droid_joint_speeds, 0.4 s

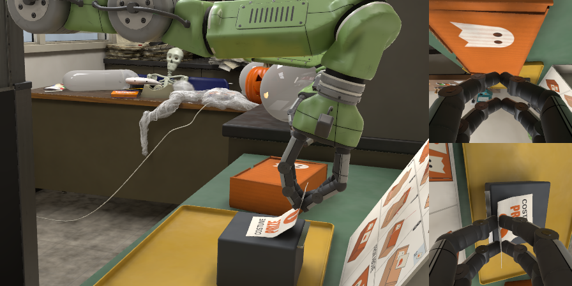R joints 6 46 29 19 52 -139 -131, 620 -258 133, -25 1 -97, -97 4 25, 0, tips 18 -7 145, 18 4 146, -18 6 146, -18 -5 146. L joints 15 39 33 12 100 -143 -148, 583 166 138, -24 -73 -64, 96 -28 -4, 0, tips 19 5 146, 18 -8 146, -18 -5 146, -18 8 146. Torso joints 709. Base. Camera 668 -996 369, -23 95 -22, 97 24 3

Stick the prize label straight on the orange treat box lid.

[0.02, -0.89, 1.41, -0.11, 0.44, -0.53, 0.40, 1.00, 0.000, 0.000, 0.000, 0.000, -0.004, -0.001, 0.000, 0.000, 0.000, 0.000, 0.000, 0.000, 0.00, 0.01, -0.02, 0.00, 0.00, 0.00, 0.00, 1.00, 0.000, 0.000, 0.000, 0.000, 0.000, 0.000, 0.000, 0.000, 0.000, 0.000, 0.000, 0.000, 0.000, 0.000, 0.000, 0.000]
